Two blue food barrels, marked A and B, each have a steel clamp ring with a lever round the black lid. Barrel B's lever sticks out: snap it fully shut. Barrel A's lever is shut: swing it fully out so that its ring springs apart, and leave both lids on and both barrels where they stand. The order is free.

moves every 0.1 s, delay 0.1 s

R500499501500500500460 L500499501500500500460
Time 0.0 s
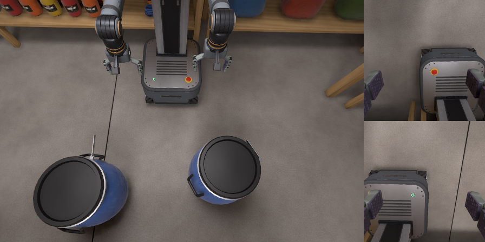C568 R447669372500600500400500498106e445605453 L534661373500600500400500498106e530605454

R502498495499500499460 L502496499499499500460
R505497487498501497460 L505492496498499500460
R512495472495502494460 L510485491497497499500
R521491459493502491460 L516477486496496498460
R528486449491503488460 L520471483495495498460
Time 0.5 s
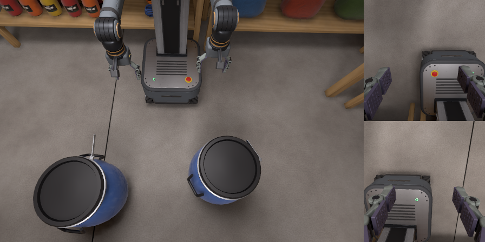C568 R450668365505600496400505499071e445605449 L536657371501600497400501495082e532605453

R532482446491503486460 L522469481494494498460
R534478448491504486460 L522468481494494498474
R535475450491504485466 L522468481494494498500
R536472452492504485500 L521468481493494498500
R537470453492503485500 L521468482493494498500
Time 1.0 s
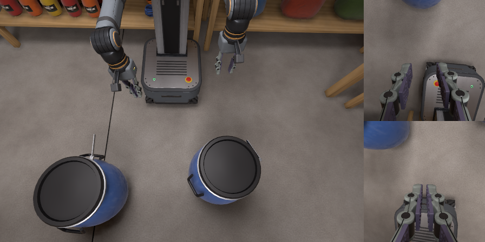C568 R464660341524595483403525503000e446603434 L546643361504599488401503486034e540606448

R538467455493503485500 L522468481493494498500
R538465458493503485500 L522468481494494499500
R538462461494503484500 L522468481494494498500
R538460463494503484500 L522467481494494498500
R538458465494503484500 L521468482494494498500
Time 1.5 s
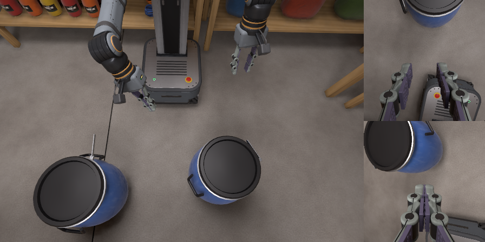C568 R481645321544585472412547503000e448597419 L556629352508597479403503476034e550604440

R539456467495503485500 L521468481494494498500
R539454470495502485500 L521468481493494498500
R539452473496502485500 L522468481493494498500
R538452475496502485500 L522468482493494498500
R538450477497502485500 L522467482494495498500
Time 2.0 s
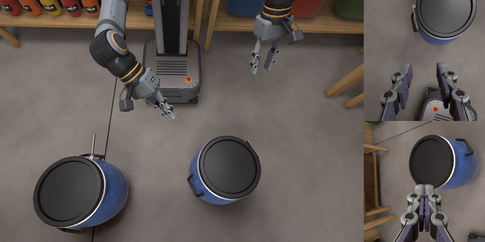C568 R500623304562569463426568502000e453586406 L566613342514594469406503466034e562599430

R538449480497501485500 L521467482494494498500
R537447482498501485500 L521467481494494498500
R537446484498501485500 L521468481493494498500
R536445486498501485500 L521467481493494498500
R535445488499500485500 L521467482493494498500
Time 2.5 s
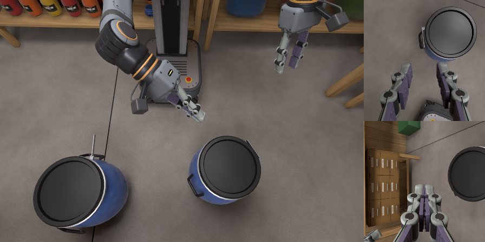C568 R516602296574554460442581501000e456578399 L575600334519591463409502458034e568594423

R534445491499500486500 L521468483494494498500
R529452493500500488500 L518472485494495498500
R521463496500500491500 L513478489495496498500
R512477499500500494500 L507486493
R505488501
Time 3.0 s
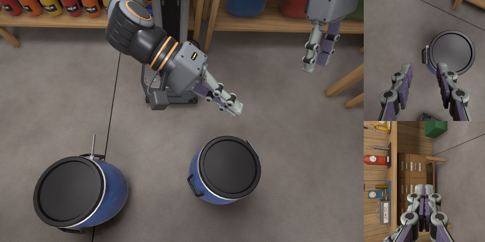C568 R530582291583539460458591501000e460567393 L584588326524587457413500451034e573588416

R500496502 L500497500
hold
hold
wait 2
R498498503 L498498502
R497498503 L498497502
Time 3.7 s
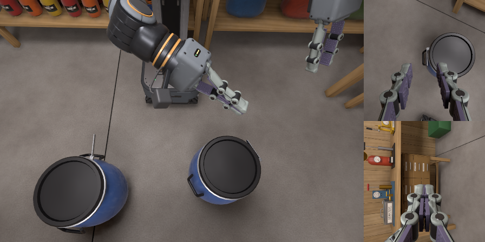C568 R530580291583538460459591501000e461566393 L584587326524587457413500451034e573587415

hold
R498498503
hold
hold
hold
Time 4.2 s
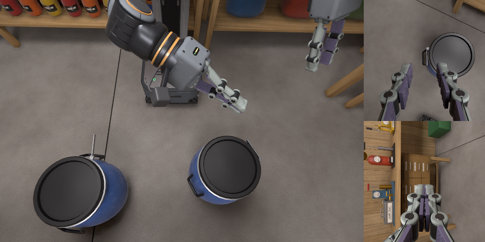C568 R530580292583538460459591501000e461567393 L584587326524587457413500451034e573587415

R499499501
R499501501 L499501501
R498504501e499503498 L499504501e498506499
R498508502e499509498 L499509501e498510498
R499513502e499513498 L499513501e498515498
R499516502e499515498 L499516501e498517498
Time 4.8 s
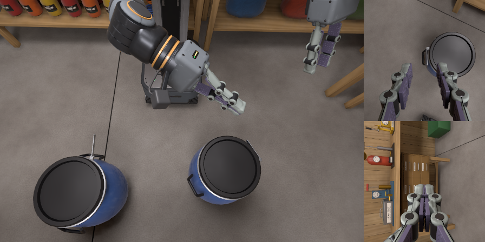C568 R530582292583538460459591501000e461569393 L584590326524587457413500451034e573589415

R499519502e499518498 L499519501e498521499
R499523502e499521498 L499522502e498523499
R499526501e499522498 L499526501e498525500
R499528501e499523498 L499528501e498526501
R499526501e499523498 L499527501e498526500
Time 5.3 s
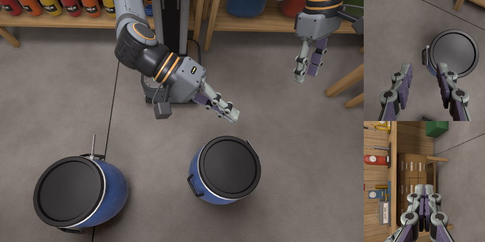C568 R530593292583538460459591501000e461578393 L584600326524587457413500451034e573598416

R499525502e499524499 L499525501e498526499
R498525502e499524499 L499525501e499526499
R499524502e499524499 L499524501e499525499
R499524502e499523498 L499524502e499525499
R499523502e499523498 L499523501e499525499
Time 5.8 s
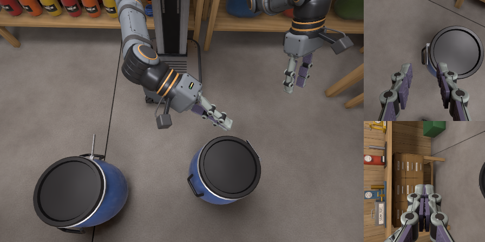C568 R530606292583538460459591501000e461590393 L584613326524587456413500451034e573610416

R499524502e499523498 L499524501e499525499
R499523502e499523498 L499523501e498525498
R499524501e499523498 L499524501e499525499
R499524501e499523498 L499524501e499525499
R499524501e499523498 L500524501e499525499
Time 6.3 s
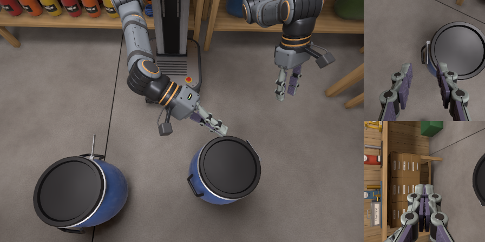C568 R530617292583538460459591501000e461602393 L584624326524587456413500451034e573622416

R499524502e499524499 L500525501e499525499
R499524502e499523499 L499524501e499525499
R499523502e499523499 L499523501e498524499
R499522501e499522498 L499522501e498524498
R499523501e499523498 L499523501e499525499
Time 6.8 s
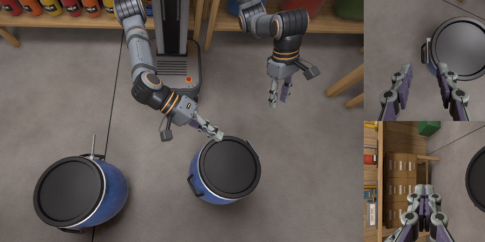C568 R530630292583538460459591501000e461616393 L584637326524587457413500451034e573636416

R499524501e499523498 L499523501e499525499
R499525501e499524499 L499525501e499525499
R499524502e499524499 L499524501e499525499
R499524502e499524499 L499525501e499525499
R499523502e499523499 L500523501e499524499
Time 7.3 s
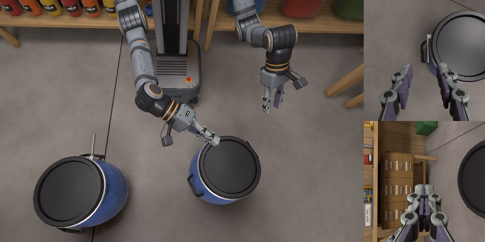C568 R530640292583538460459591501000e461625393 L584648326524587457413500451034e573645416

R499524501e499522498 L500524501e499524499
R499522501e499522498 L500522501e499524498
R499523501e499523498 L499523501e498525498
R499524501e499524499 L499524501e498526499
R499525502e499524499 L499524501e498526499
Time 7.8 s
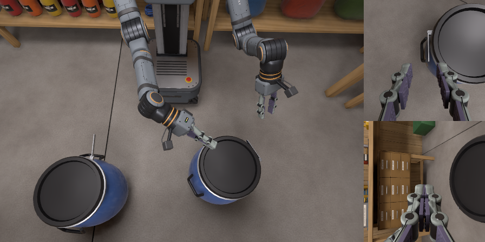C568 R530652292583538460459591501000e461636393 L584659326524587457413500451034e573657416

R499524501e499524499 L499524501e499525499
R499523501e499524499 L499523501e499525499
R499524501e499524499 L499525501e499526499
R499525502e499525499 L500525500e499526499
R499525502e499524499 L500525500e499526499
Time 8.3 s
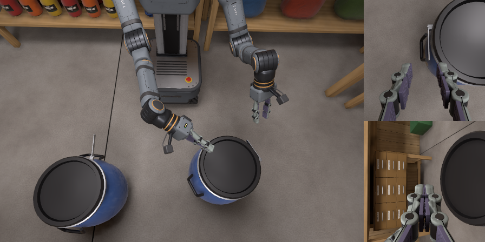C568 R530665292583538460459591501000e461651393 L584672326524587457413500451034e573671416

R499524501e499524499 L499524501e499525499
R499523501e499523499 L499523501e499525499
R499522501e499523499 L499522501e499524498
R499520501e500523499 L500519501e499523497
R499516501e500521498 L500516501e499521496
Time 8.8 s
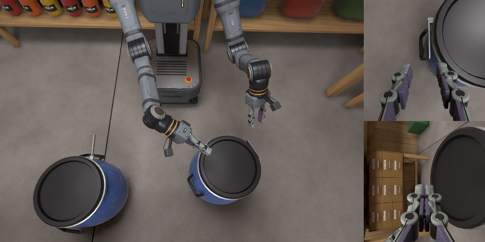C568 R530675292583538460459591501000e461660393 L584682326524587457413500451034e573680416

R500511501e500515499 L499512501e499516497
R500507501e500509499 L499508500e498510498
R499504501
hold
hold
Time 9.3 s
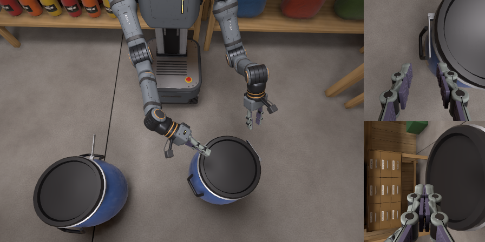C568 R530679292583538460459591501000e461667393 L584687326524587457413500451034e573687415

hold
R499500502 L500501501
R499505502e500505499 L500505501e499506500
R500513501e500513499 L500513501e499514500
R500522501e499520499 L499522501e499523500
R500527501e499524499 L499527500e498526501
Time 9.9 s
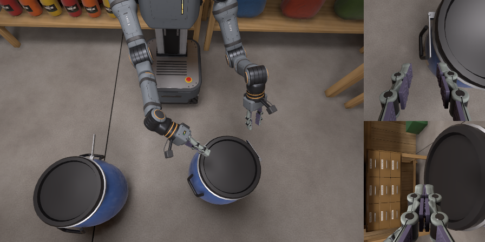C568 R530682292583538460459591501000e461669393 L584689326524587457413500451034e573689415

R499528501e499524499 L499528500e498527501
R499525501e499524499 L499525501e499525500
R499518501e500522499 L500518501e499523497
L500508501
hold
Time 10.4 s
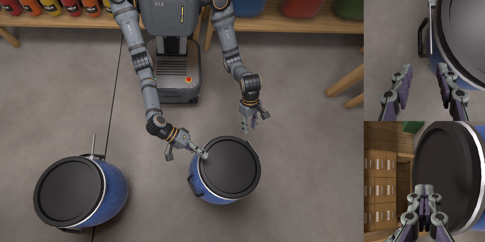C568 R530694292583538460459591501000e461680393 L584701326524587457413500451034e573701416

R499498501
hold
hold
hold
R500509501 L501508496
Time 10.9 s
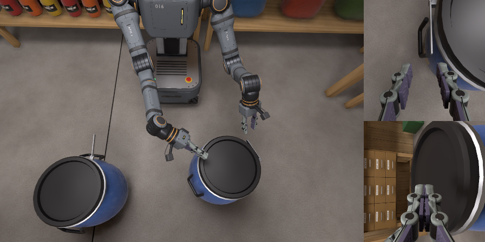C568 R530694292583538460459591501000e461682393 L584702326524587457413500451034e573702415

R501519501499500499500 L504517492
R500526501 L506524489
R500525500 L506524489
R499522501500500500500 L505520490
R499520501 L505517492
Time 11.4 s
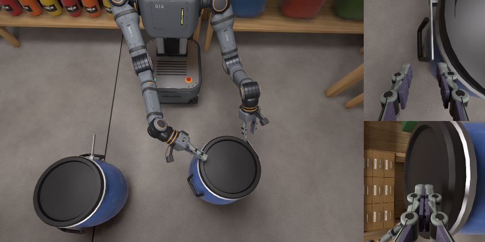C568 R530703292584537460460592500000e460683393 L586709322524587457413500451034e572703416

R499517501 L504513494
R499519501 L503510495
R499520501 L504508497500501499500
L506504500501502498500
L508502502502504498500
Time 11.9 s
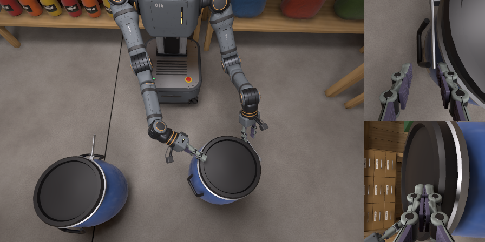C568 R530705292585534459462593498000e459681392 L588715320525587456413500451034e571703416

L510500502502505497500
L513500501502506496500
L514500500502507496500
L517500499503506495500
L517500499503506495500
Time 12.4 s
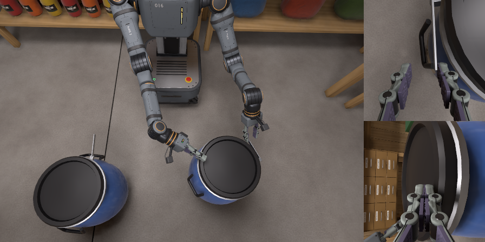C568 R530705292585533459463593499000e459681392 L590715320524587456409504459036e574702417

L516500498503506496500
L516500498503507496500
L517500497504509495500
L519499498505510494500
L522499498506513494500
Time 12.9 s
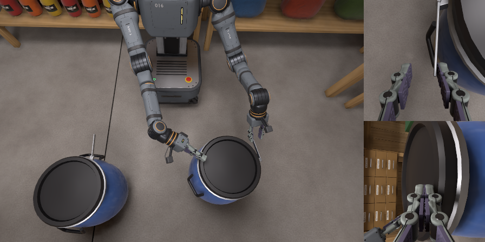C568 R530705292585533459463593499000e459682392 L597715320523587457405511471035e578700417

L524499498506516494500
L526499497507518493500
R500519501 L526499495507519493500
L526499493507519493500
L525499491507519494500
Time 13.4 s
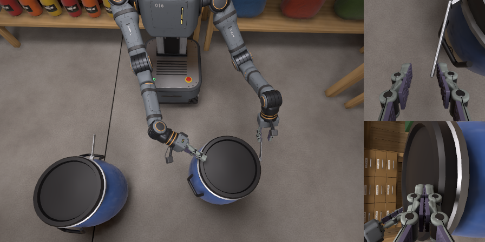C568 R530705292585534459463593499000e459682392 L607714318521589460402521497035e583694415

L524499488506519494500
L523500485506520493500
L522500482505520492500
L520500481505519492500
L517499480504518492500
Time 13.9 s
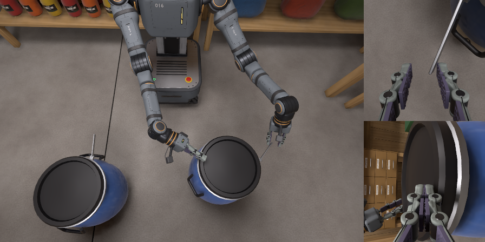C568 R530705292585534459463593499000e459682392 L618714313517591463409529530035e584686407

L514500481503516493500
L511500483502513493500
L508500487501509495500
R495514500 L504500494500503497500
R494508500 L499500501499498500500
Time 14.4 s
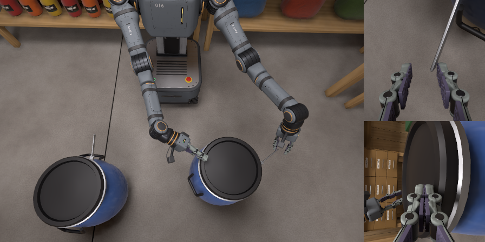C568 R532705292585533459463593499000e460681392 L623714305517592464422535552035e581675398

R495496500 L494501509498491502500
R496485501 L491501514497487504500
R498483501 L492499513497489504500
L495497508
R500494502
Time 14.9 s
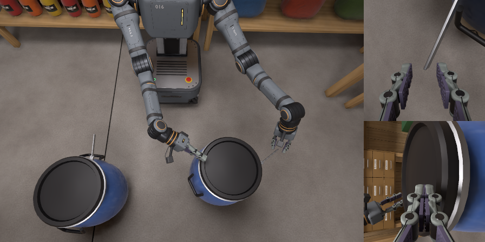C568 R530702291584537460460592500000e460683393 L621714308518591463416534542034e583681403

hold
hold
R499499501
hold
R496492502500500501540 L498497502500500500540
R491479503500500502540 L496494505500500500540
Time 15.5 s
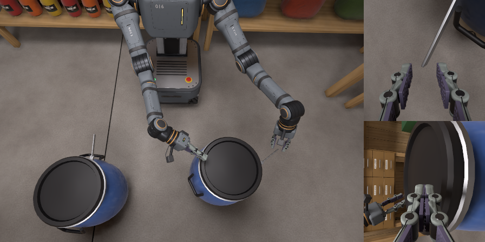C568 R530701292584537460459591500000e460682393 L621714309518591463415533541034e583682404

R483473505500500506540 L494485509500500500540
R474477506500499513540 L493475513500500500540
R464487508501498519540 L493467515499500499540
R456492509501498522540 L492464517496500498540
R448496511501498522540 L490464519493500496540
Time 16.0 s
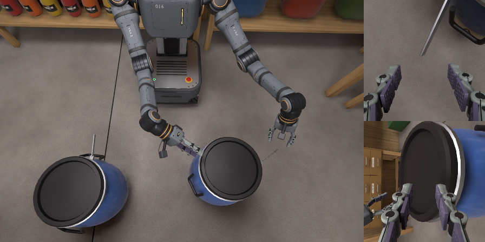C568 R520693294576551461444583500039e459683393 L619705313519591462415534540072e585683406

R442499512501499522540 L489465521492500495527
R438502513501499522530 L488467523491500495500
R436503513501498522500 L486470525491500496500
R436504514502498521500 L485473527491500496500
R435506514502498520500 L484476528492500496500
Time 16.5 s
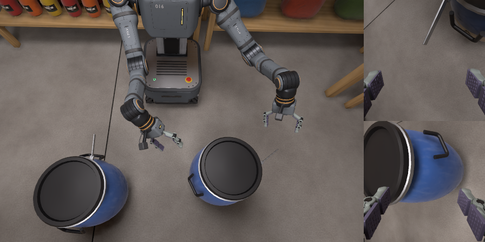C568 R493692300556574463420560500090e454686393 L614690323525583450418546535106e594687418

R435507514501499519500 L486481525493501496500
R435508513501499519500 L489486520495501497500
R435509513501499519500 L493492513
R435510513502498520500 L496496506499500500500
R435510513502498520500
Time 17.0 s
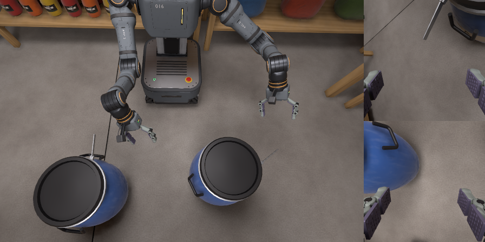C568 R464696306532588465406534499090e444690394 L609684332529577443421553531106e605682433

R435510513502498520500
R435512514501499520500
R436513514501499521500
R438513513501499522500
R441512512502498523500
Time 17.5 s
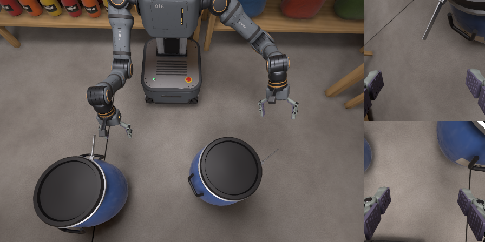C568 R436701313505594467400504497090e433694396 L608684332529577443420552531106e606681433

R446512511502498524500
R453512510502498524500
R462512508501499523500
R471510506501499522500
R481508504501499519500
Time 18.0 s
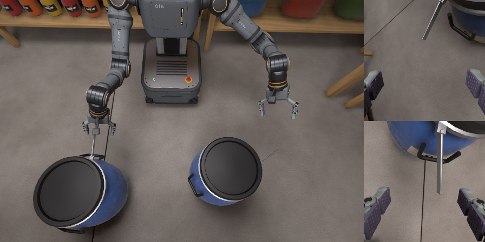C568 R414706317472591470405469494090e429699401 L608684332529577443420552531106e606681433

R489505502501499515500
R495502501500499509500
hold
R499500501500500502500
hold
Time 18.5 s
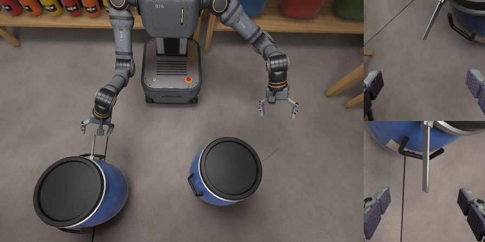C568 R411708318458585470412454493090e433702404 L608684332529577443420552531106e605681433

hold
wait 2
R500500500
R501500499
R501500499
hold
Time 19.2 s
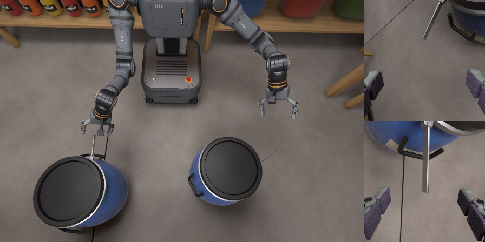C568 R411708318457585470412453493090e434702404 L608684332529577443420552531106e606681433

hold
R494509497500500499460
R489518494500499499460
R485525492500499500460
R487522492
R492514495499500500460
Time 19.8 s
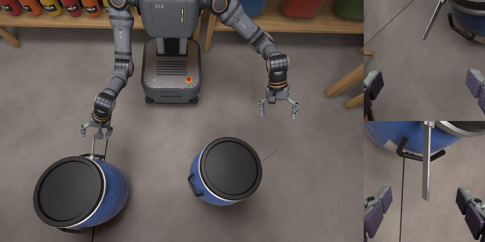C568 R408714316458586470412454492082e431703405 L608684332529577443420552531106e606681433

R496506498500500500460
R499501501500500500460
R500499501500500500466
R498499501499498500500
R496499500500495500500
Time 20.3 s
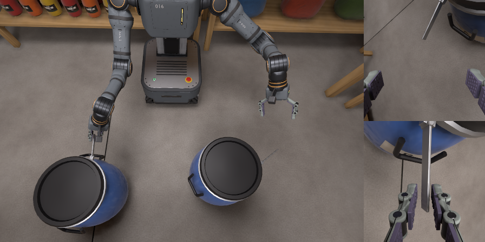C568 R406718314457585470412453492012e430703405 L608684332529577443420552531106e606681433

R492499499500490500500
R489499499500486500500
R487499498500483501500
R486499497500482501500
R486499496500482501500
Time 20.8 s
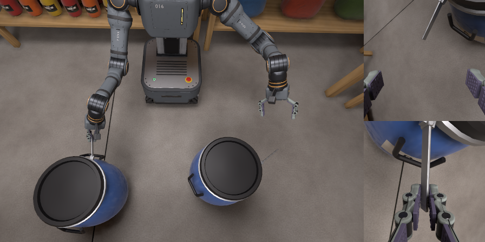C568 R402718314464586464414454479010e423704408 L608684332529577443420552531106e606681433

R486499495500482501500
R486499494500482502500
R486499493499482502500
R487499493499482502500
R487499492499482501500
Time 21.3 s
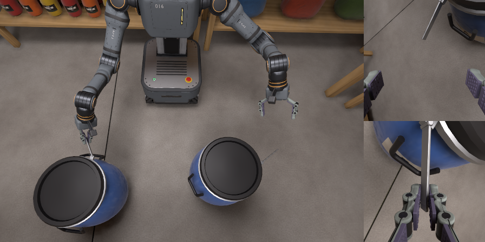C568 R396718311476586455423454455010e411703411 L608684332529577443420552531106e606681433

R488499491499482501500
R489500491499482501500
R489500490499482502500
R490499490499483502500
R492500491499485501500
